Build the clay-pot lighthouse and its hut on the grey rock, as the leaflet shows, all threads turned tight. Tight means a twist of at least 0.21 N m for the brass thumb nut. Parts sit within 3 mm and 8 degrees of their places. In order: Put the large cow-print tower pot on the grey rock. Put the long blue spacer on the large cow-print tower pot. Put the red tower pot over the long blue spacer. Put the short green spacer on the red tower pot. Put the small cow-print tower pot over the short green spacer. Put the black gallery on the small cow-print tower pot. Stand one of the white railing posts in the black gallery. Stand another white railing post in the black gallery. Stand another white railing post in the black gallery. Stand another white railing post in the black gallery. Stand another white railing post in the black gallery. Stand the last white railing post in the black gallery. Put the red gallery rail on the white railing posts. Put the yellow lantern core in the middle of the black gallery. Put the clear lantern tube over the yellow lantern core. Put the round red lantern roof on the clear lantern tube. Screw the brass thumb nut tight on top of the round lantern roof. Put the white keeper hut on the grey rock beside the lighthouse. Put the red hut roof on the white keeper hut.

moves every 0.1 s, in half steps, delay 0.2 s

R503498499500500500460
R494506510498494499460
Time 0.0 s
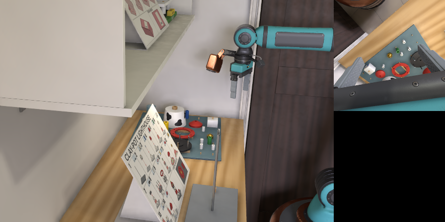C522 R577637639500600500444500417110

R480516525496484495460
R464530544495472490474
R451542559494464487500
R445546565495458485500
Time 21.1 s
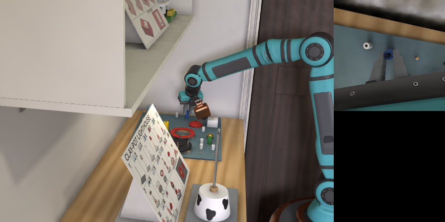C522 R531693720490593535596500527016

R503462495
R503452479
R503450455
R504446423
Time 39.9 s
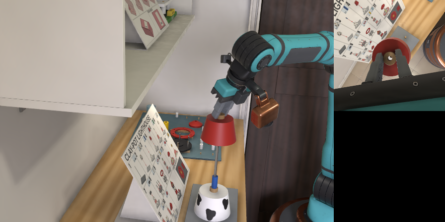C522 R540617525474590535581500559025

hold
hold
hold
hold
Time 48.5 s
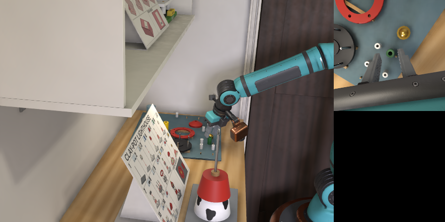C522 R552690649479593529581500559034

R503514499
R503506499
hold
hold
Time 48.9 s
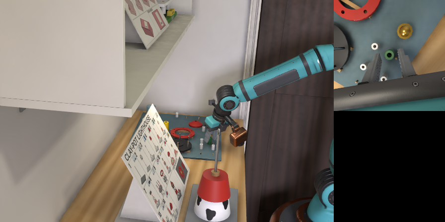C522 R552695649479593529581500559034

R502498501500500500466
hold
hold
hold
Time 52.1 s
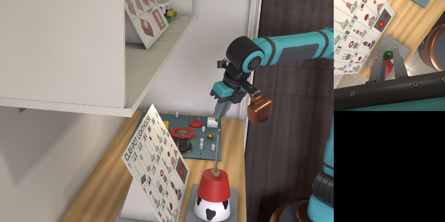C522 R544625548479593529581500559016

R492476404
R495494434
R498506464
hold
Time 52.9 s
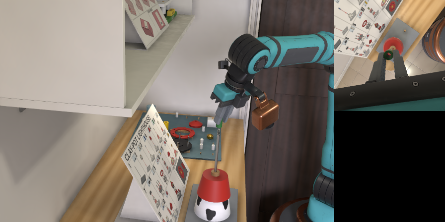C522 R541619523479593529581500559016

hold
hold
R505498503
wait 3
R503496499
hold
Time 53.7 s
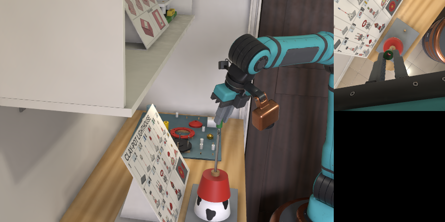C522 R541619523479593529581500559016

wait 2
R504500500
R504502500
R504506500
R503508499
R503510499
R502512501
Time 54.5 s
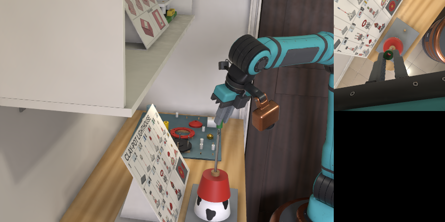C522 R541620523479593529581500559016

R503512502
R503514502
R504512500
R503512499
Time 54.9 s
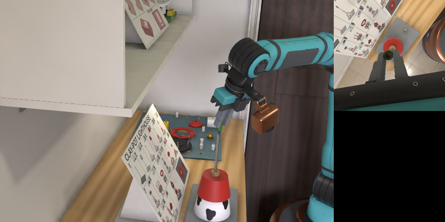C522 R541622523479593529581500559016

R503512499
R503512499
R502512501
R503508502
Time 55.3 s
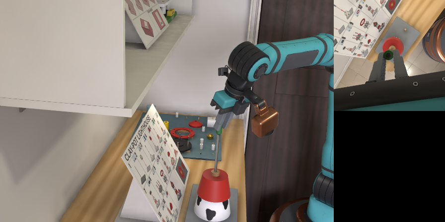C522 R541624523479593529581500559016

hold
hold
hold
hold
R502504501
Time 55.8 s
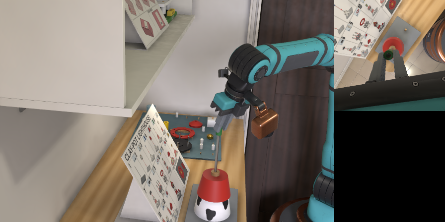C522 R541625523478593529581500559016

R503500502501502498500
R503498502
hold
R503500502
R503504502
R504508500
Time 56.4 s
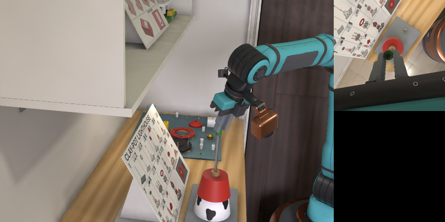C522 R541625523479593530581499558016

R503506499
hold
hold
hold
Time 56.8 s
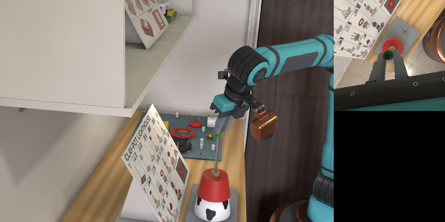C522 R541627523479593530581499558016

R503498502
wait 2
R504516500
R503534499
R503556499
R503568499
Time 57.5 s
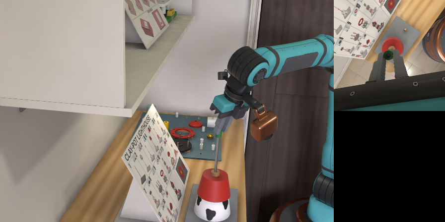C522 R541628523479593530581499558016

R503576499
R503578499
R503578502
R503576502
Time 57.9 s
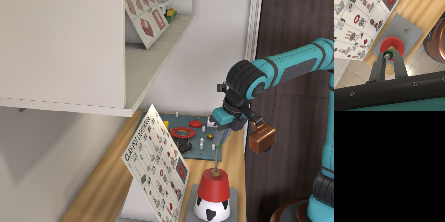C522 R541638523479593530581499558016

R502568501
R503558499
R503544499
R503530499
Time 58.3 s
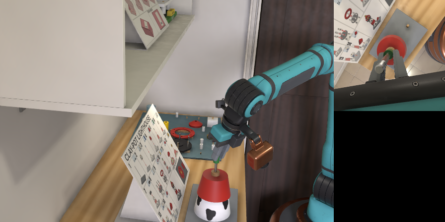C522 R541650523479593530581499558016

R503518502
R503508502500500500511
hold
hold
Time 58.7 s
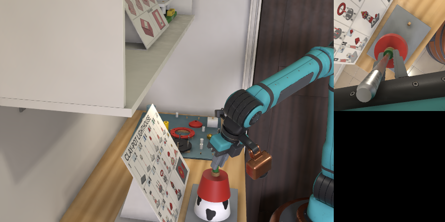C522 R541657523479593530581499558016

R503496499
hold
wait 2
R502472501
R502442501
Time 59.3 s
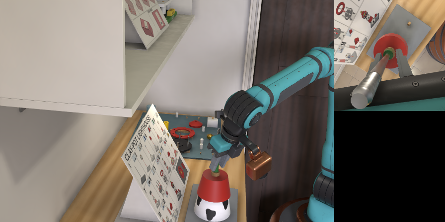C522 R541657523480593530581499558027

R501404503
R499378506
R493360515
R486358524
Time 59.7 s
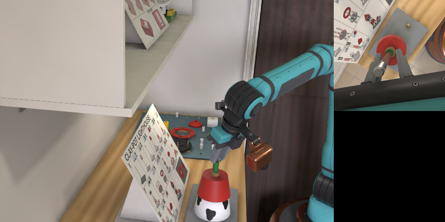C522 R541648523480593530581499558027

R473374545
R461398565
R450440591
R443478610502500501529
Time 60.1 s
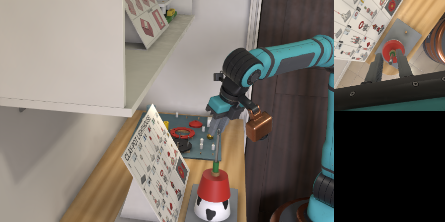C522 R538627528480593529581499558027

R445514623
R449536628
R458550631
R466556631
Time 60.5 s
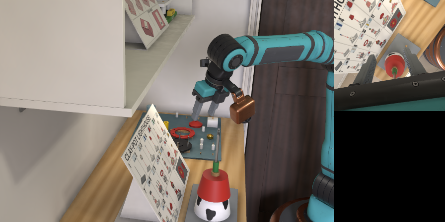C522 R529624545480593530581499559056

R474560633
R478560634
R483558637
R485556638
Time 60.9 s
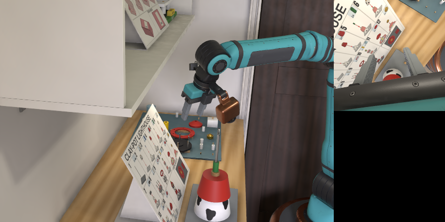C522 R523633566480593530581499559056

R485554638
R485552638502500504500
R484550640504500505500
R481548640506500506500
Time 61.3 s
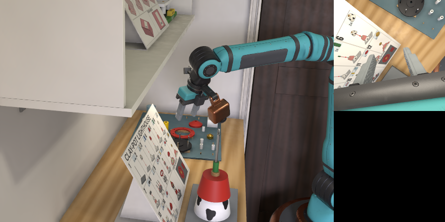C522 R520643587480593530581499559056

R477546640508500507500
R472544637509500505500
R467542637509500505500
R463542636509500505500
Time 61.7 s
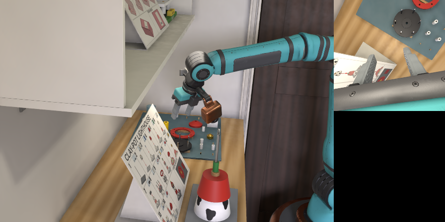C522 R516651610477592532581500559056

R458540636508500507500
R452540634
R447536634
R443536634
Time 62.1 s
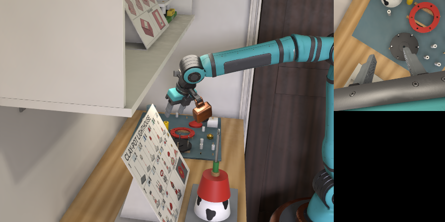C522 R509658631474590536581500559056

R441536633
R440536632
R436536630
R435538627
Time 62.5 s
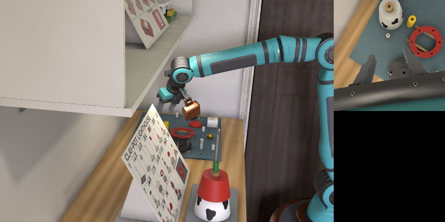C522 R500664652474589536581500559056

R437538621
R442538608
R456536581
R470532554
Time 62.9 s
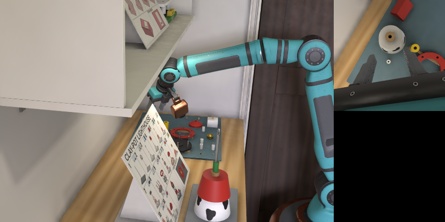C522 R490671672474589536581500559056

R485522528
hold
hold
hold
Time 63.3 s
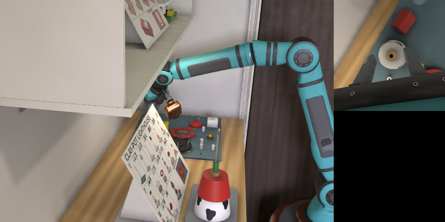C522 R484676681473589536581500559056

hold
R503508502500500500486
R503520502
R503530502
R502534501
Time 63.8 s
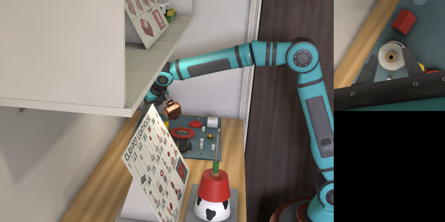C522 R484677681473589537581500559042

R502528501
R502522501
hold
hold
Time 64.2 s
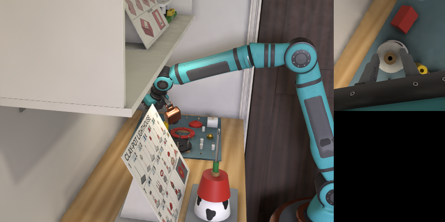C522 R484682681473589537581500559042

hold
R503498499500500500460
R503498499500500500460
R503498499500500500464
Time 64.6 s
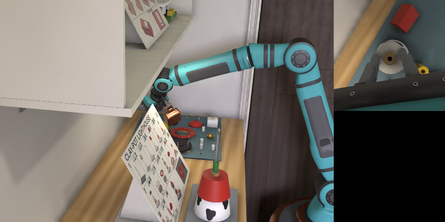C522 R484684682473589537581500559042

hold
R502494501
R503472499
R505444496
R516412481
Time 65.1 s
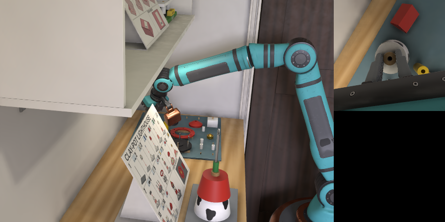C522 R484684681474589537581500559025

R528394461
R545396433
R556410410
R566426395
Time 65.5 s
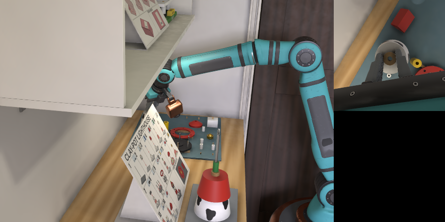C522 R487671678474589537581500559025

R571440386
R571450382
R570454379
R568458375
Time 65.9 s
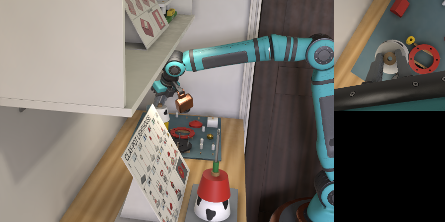C522 R496660661473589537581500559025

R566458374
R565458373
R563454372
R558450372
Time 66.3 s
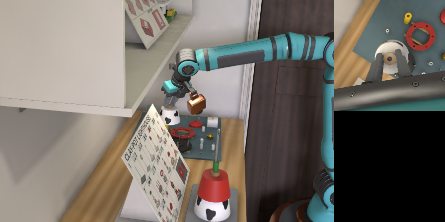C522 R507653642473589537581500559025

R553446373
R548440373
R543434374
R538430374
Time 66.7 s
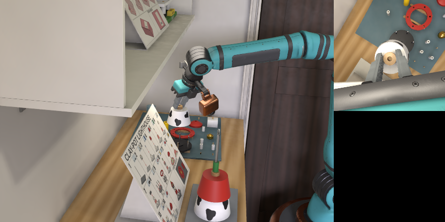C522 R516646621473589537581500559025

R536426374
R533422375
R530420376
R526418378
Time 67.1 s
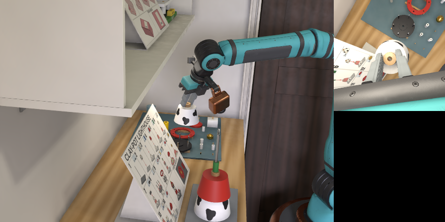C522 R522635601474589537581500559025

R525418377
R524418379
R523420376
R524422374
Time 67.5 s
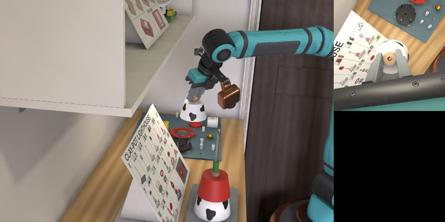C522 R526623582474589537581500559025

R525426373
R529434370
R531442367
R536454366
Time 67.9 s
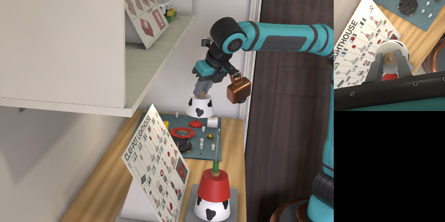C522 R530611562474589537581500559025

R540466363
R543482370
R542498380
R534516408
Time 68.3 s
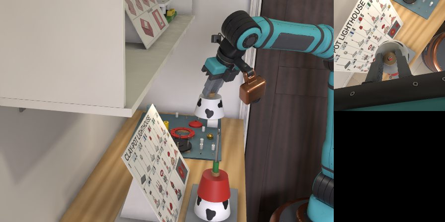C522 R535604540473589537581500559025

R523534439
R514558469
R508576486
R505580496
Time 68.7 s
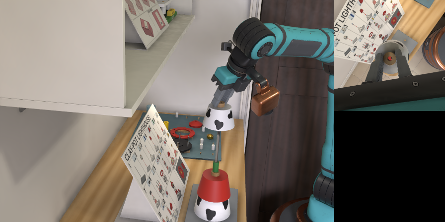C522 R540607526473589537581500559025

R503568499
R503542499
R504520500
hold
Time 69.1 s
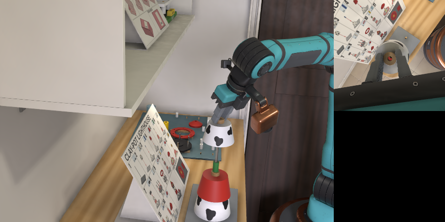C522 R540619525473589537581500559025

hold
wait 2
R502498501
R502500504
R502502504
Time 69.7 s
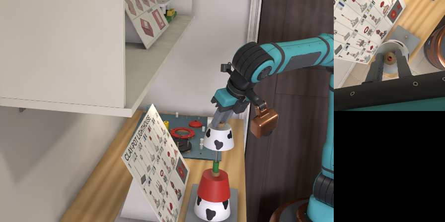C522 R540621525473589537581500559025

R503506502
R502508501
R503510499
R502510501
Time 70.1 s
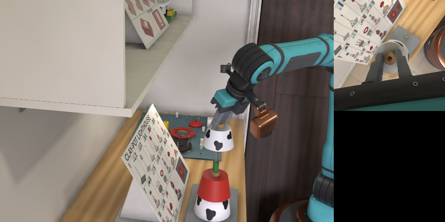C522 R540622525474589537581500559025

R504510500
R504510500
R504510500
R503512499
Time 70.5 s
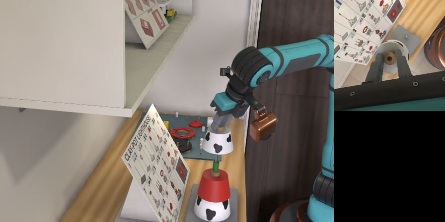C522 R540625525474589537581500559025

R502512501
R502512501
R503510502
hold
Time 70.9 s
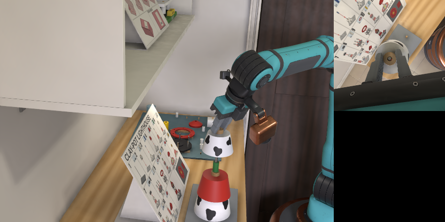C522 R540627525474589537581500559025

hold
R503498499
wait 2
R503518499
R503542499
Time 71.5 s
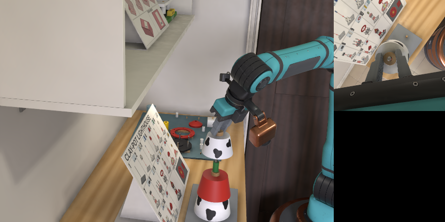C522 R540628525474589537581500559025

R503568499
R504582500
R504582500
R504574500
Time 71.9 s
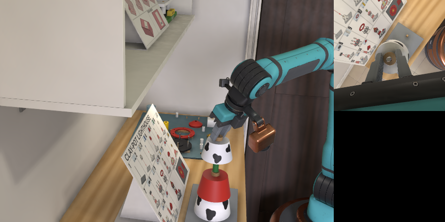C522 R540634525473589537581500559025

R502558501
R503542499
R503524499
R503510499499500502510
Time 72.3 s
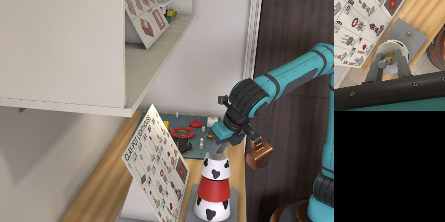C522 R540647525473589537581500559025

hold
hold
R503498502
hold
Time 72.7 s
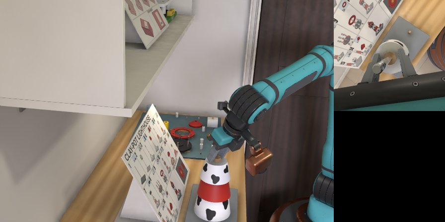C522 R540650525473589537581500559035

hold
R502470501
R498442503500502500500
R484412519498502499500
R471404541498504499500
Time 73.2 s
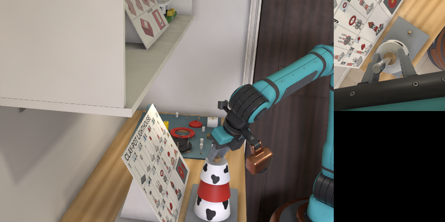C522 R540649525473589536581501559035

R461418577497506498500
R461442607498506499500
R467472632498506499500
R476494644498508499500
